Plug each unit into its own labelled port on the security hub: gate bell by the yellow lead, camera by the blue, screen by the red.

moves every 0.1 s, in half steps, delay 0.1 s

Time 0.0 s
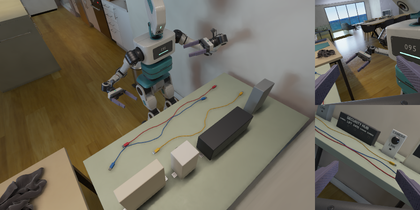C548 R435722456581514444449471419128e398731565 L541659519403515481482505598128e600699587

hold
B500500496
B500500484
B500500468
R497500501 L498500499 B500500453
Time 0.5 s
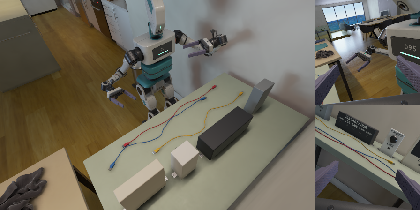C548 R431722458580515441447471421128e398731566 L539659517402515484485505599128e600699584

B500500442
L498500499 B500500435
B500500431
B500500430
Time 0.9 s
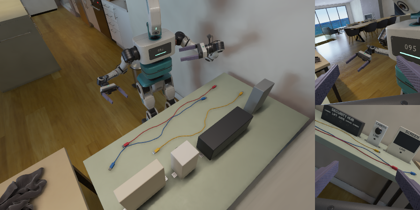C548 R409722468568515428433471432128e397731579 L526659506401515502503505600128e599699563

B500500434
R500500500 B500500443
B500500454
B500500468
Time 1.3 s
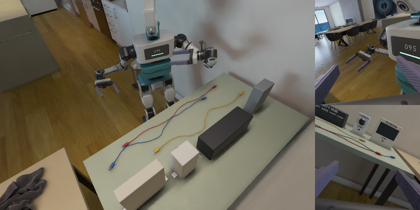C548 R389722482553514416421471445128e398731595 L511659498403515521522505597128e593699539

R501500498 B500500484
B505500491
L502500501 B516500482
B531499465
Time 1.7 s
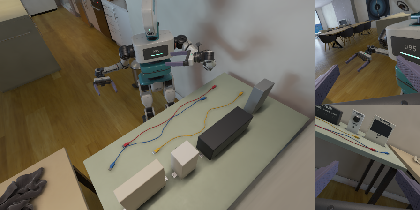C548 R384722486548514413419471450128e400731600 L507659495405515526527505596128e591699531

B545498450
R499502497 B553497440
B556497437
B552497440
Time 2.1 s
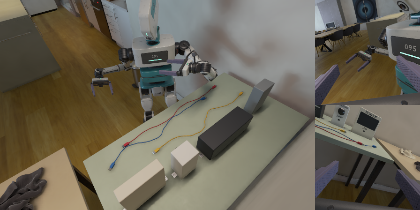C548 R374722482534515407412471463128e406731593 L497659471410515541542505591128e586699498

B544498450
B532499464
B516499481
R502498501 B504499499
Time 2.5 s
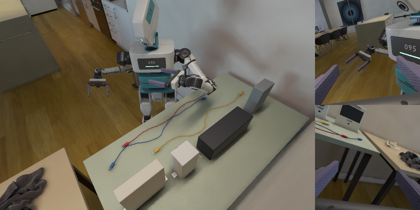C548 R365722479521515403408471475128e412731584 L485659452417515553554505584128e576699463

L501498506 B500500515
B501501529
R503500495 B504500541
L503500499 B506500552
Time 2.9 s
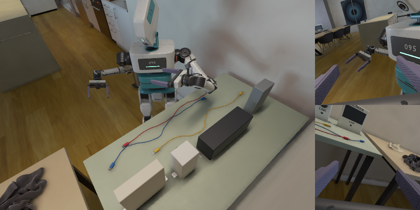C548 R369722472527515405409471470128e411731580 L490659452414515548549505587128e578699465

B507500562
B508501569
R501500498 L503500499 B509501573
B508501574
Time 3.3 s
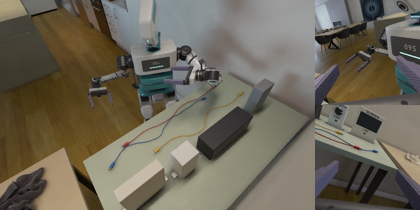C548 R385722449544514412417471453128e405731564 L508659453406515530531505595128e590699481

B508500572
B507500568
B507500561
B506500552
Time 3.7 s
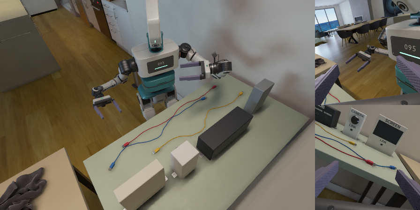C548 R407722427562515423429471436128e402731544 L526659457402515509510505599128e601699503

R499500502 B504500541
B503500528
R496500502 L497500501 B501500514
L497500498
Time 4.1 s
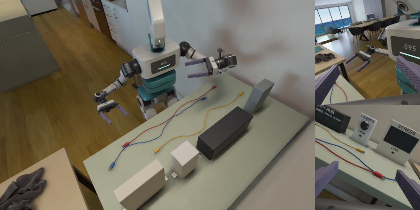C548 R420722418570514431436471429128e402731532 L535659462401515498499505600128e605699518

R497500501
hold
hold
hold
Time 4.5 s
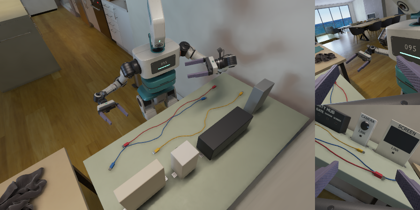C548 R419722418570514431436471429128e402731531 L535659461401515498499505600128e605699518

hold
R505498489501502503460 L507506493499490497460
R509498475501502506460 L517512485499480497460
R515498467503502507460 L528518480501472496460
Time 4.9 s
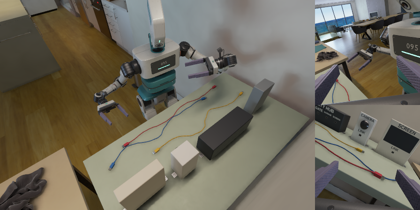C548 R420722416570516430436470429128e402731531 L536660460402516493494505600128e605699519

R516498461503504509460 L532522473499468494500
R518498454505506511460 L536522471500466493460
R520498448505508511460 L540524472500464493460
R520500444507508512460 L544524474500462493460
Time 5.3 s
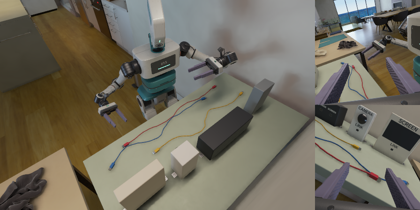C548 R424722407566523429436468430069e396731525 L543664455407520470471506595071e609701530

R521500442509508511473 L545524475502462494470
R521500442509510511500 L547524476503462492500
R521502442511512512500 L549526477504462493500
R521504442512512510500 L550524478503462495500
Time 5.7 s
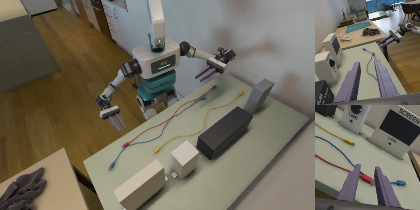C548 R429722394559533426434467432031e387729515 L553670449421526445445508583031e612700543

R521504442513512509500 L552524479503462495500
R522504445516514508500 L554524480504462493500
R523504448516516508500 L554524483506464494500
R522502452514516507500 L555524486506464494500
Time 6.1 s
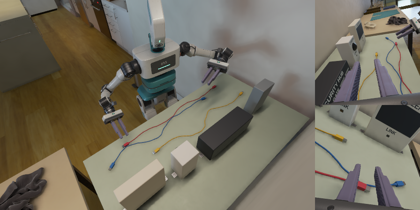C548 R434723382550545426430469435031e379726498 L565675445441531426424508564031e613697556

R523502455514516504500 L557526487505462496500
R523502458515518503500 L557524490505462496500
R524502461514518500500 L559524491507462497500
R523502465514518500500 L558526493507462497500
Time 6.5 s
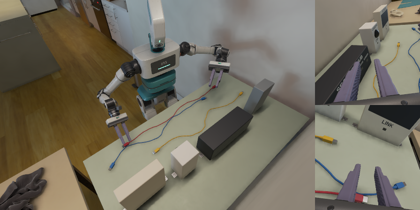C548 R439723372538555426423474441031e376722480 L577680442465535413409508541031e614691566

R525502469514518500500 L558526495507462497500
R526500472513518499500 L559526498508462498500
R527498474511518498500 L558526500508462498500
R528498475511518498500 L557526501507462500500
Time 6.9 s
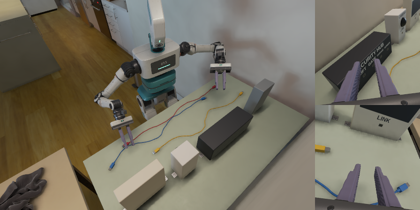C548 R444723365529562427416480450031e377717463 L590686441491541409401508514031e614687570

R529500478509518497500 L555526503507462500500
R529500481508520496500 L556528506507462500500
R530500484508520496500 L553526506506462502500
R530498487507520497500 L554526509506460502500
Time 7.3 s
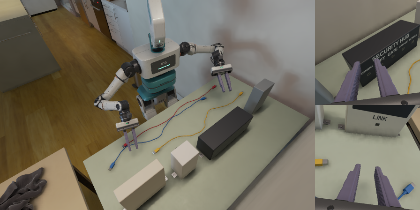C548 R450723360519566428409485462031e382713450 L602692442516545412401508486031e614689568

R529500488507520497500 L552526513508462503500
R530500491505520496500 L548526515508462503500
R530500494505520496500e550504464 L547526516508462503500
R529500495504522498500e544492462 L544528520507462504500
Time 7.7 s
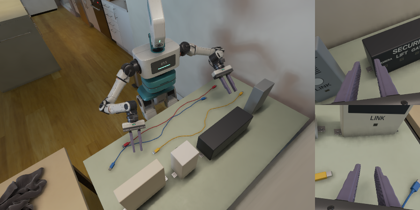C548 R457723358510569429404489476031e394714440 L613698445539550423409508459031e614693561

R528500497501522498500e538488465 L545528523505462503500
R526500500501522498500e537488469 L542528523505462503500
R525500502501522498500e538488472 L538528525506462506500
R526500505501522498500e538486472 L537526527506462506500
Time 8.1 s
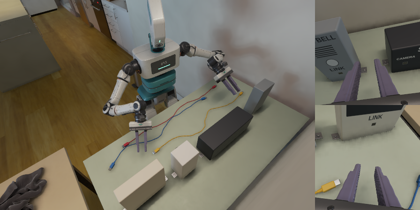C548 R463723358498571429401490493031e403712433 L622704450557555439424507435031e613697554

R526502508501520498500e537486474 L537528531506462506500e500500471
R525502509501520498500e537486477 L534528532503462507500e506484480
R522504510501522498500e540486479 L531526533503462507500e507476483
R524502511499522497500e542486480 L531526537503462507500e505474484
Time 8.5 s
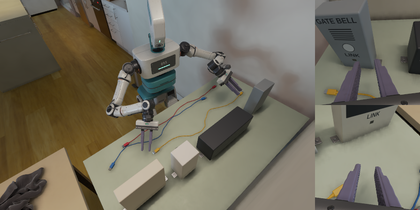C548 R468723359488571431401491509031e411709427 L630710456569559459446506416031e613697548

R526504512498522499500e541484482 L528526538503462507500e507476486
R523506513500522500500e541484482 L525526538503462507500e507476486
R524504514501522498500e539478480 L522526539502464508500e506476487
R526506515502520497500e528450473 L520526539500464507500e504478491
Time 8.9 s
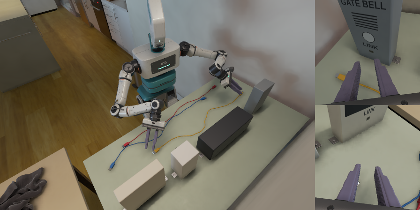C548 R474724362476571433404492526031e420706423 L636715465575564481471505404031e615692544

R523508515501520498500e522430471 L520526539500462507500e504478491
R519508515501522498500e524430475 L519526537499462509500e503478488
R521510516501522496500e529442481 L520526532497462508500e502480487
R521512516501522496500e535454487 L519526529498462506500e503480485
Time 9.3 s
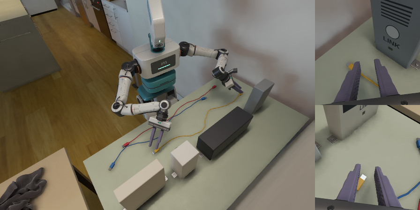C548 R479726365467571438409494541031e427693417 L640721473573568502499503400031e615687542

R521514516501522496500e537462491 L518526527498462506500e503478485
R519516515501522496500e538472494 L518528524497464508500e499482483
R517516514501520496500e535482497 L516528523496464507500e499484483
R514518512501518496500e529492500 L515528522496462507500e498492482
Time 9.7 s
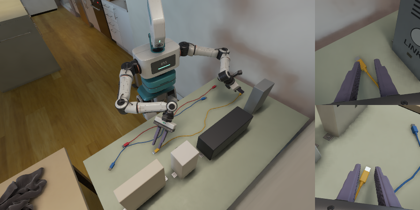C548 R483729368459572444417496556031e435685415 L644727479567572521527502404031e616683538

R510518507501516496500e523498501 L513526520496464507500e497500483
R507518504501512496500e516500501 L509526515495468504500e497500483
R503518502501510496500e512500501 L507524514496472502500e497502486
R500516500499508497500e507496500 L506520509496478502500e498502489
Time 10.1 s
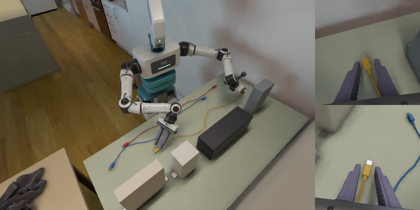C548 R485733370455574449424499565031e440684415 L647733483557575535552501414031e615682535

R501512498499506497500e503494499 L504516505498484503500e498498492
R500508500 L502508501499492502500
hold
hold
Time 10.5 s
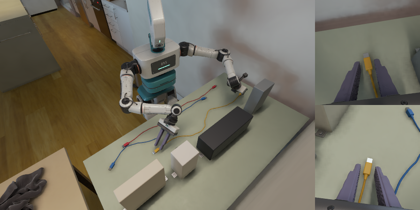C548 R485735370455574451426500568031e441683415 L648736484552576539560500420031e615682532

hold
R494506494 L506506506
R489514488e493494500 L512514510e504498512
R489520488e494492498 L514520512e503490509
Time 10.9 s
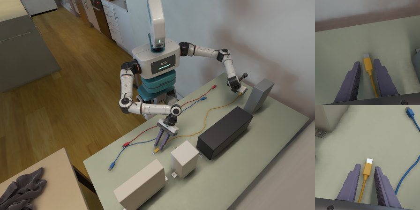C548 R484736369455574451426500568031e441683415 L648737485552576539560500420031e615682533

R492520490e496496499 L511520509
R496518495e498494499 L507516504
R497512498500502500500e503494499 L503512502
Re500496500
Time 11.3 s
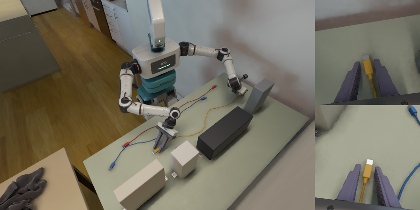C548 R482740367454574451427500568031e440682414 L650740486552576539560500420031e615681534

R500502500 L500502500
hold
hold
R500500500500500500469 L500498500500500500469
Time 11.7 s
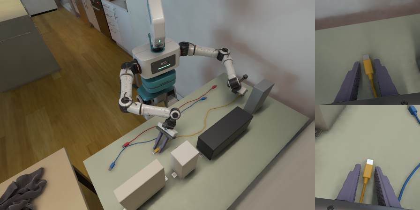C548 R482741367454574451427500568031e440681414 L650741486552576539560500420031e615681535

hold
L500500500
hold
hold
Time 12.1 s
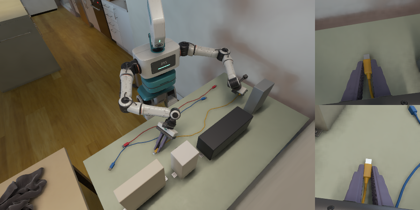C548 R482741367454574451427500568016e440681414 L650741486552576539560500420016e615681535

hold
R502496501500498500500 L500498500500502500500
R504476505500492500500e492478497 L499480502500508500500
R509452508500486500500e486452496 L499458502500516500500
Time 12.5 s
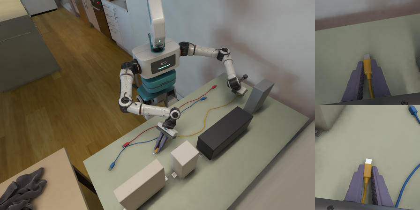C548 R483740367455574451426500567016e440681414 L650740486552576538559500419016e615681535

R523432513500478500500e492430497 L498448499500524500500e504494515
R538424518500472500500e499420502 L499448494500532500500e507474533
R557426523500468500500e511430505 L502454489500536500500
R569432529500466500500 L503460485500536500500
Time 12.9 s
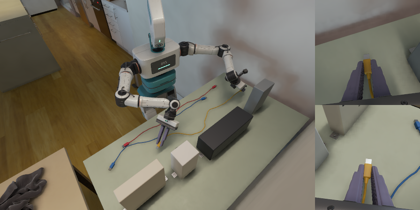C548 R489725371465574443415500553016e438668414 L650729485559576527541500409016e616677541

R580438531500466500500 L502468479500536500500
R586448533503466499500 L501474477500536500500
R591456536501464498500 L501480477500536500500
R590462538500464500500 L498484477500536500500
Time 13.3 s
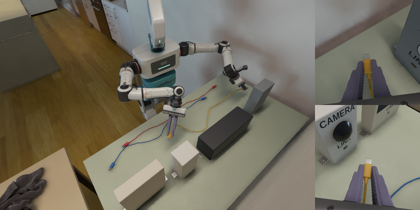C548 R507713378480575436404500529016e444659415 L650723481564576510515500401016e617674548

R588468544500464500500 L496486481499536502500
R586474547500464500500 L494486484497538501500
R584482551498462499500 L492488487498538499500
R582486554499462497500e531488511 L488492490500536500500
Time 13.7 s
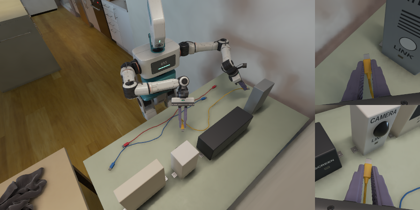C548 R526706388498574433400499502016e452656418 L649720477565576491486500401016e617673556

R581492556501464498500e533488512 L487494491500536500500
R578498559500464500500 L486494493500536500500
R580508560500464500500 L484498495499536502500
R581518556501464498500 L483502493499538502500
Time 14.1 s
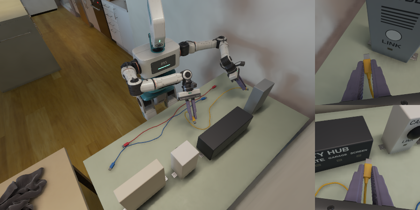C548 R543705400517574435403499474016e460654420 L646718475560576474460500408016e616672566

R582534547501464498500 L484506492500538500500
R579548540501466498500 L486510488500536500500
R573566527500470500500 L492522483500536500500
R565576514500476500500 L499532476500536500500
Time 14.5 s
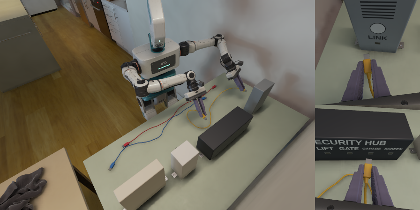C548 R561713410533574442413500451016e468658422 L643720473550576458436500423016e613673575

R557572501501482498500 L509538468500532500500
R548558493501486498500 L515538462500526500500
R535534483499492497500 L520526463500514500500
R524514475498496499500 L520512470
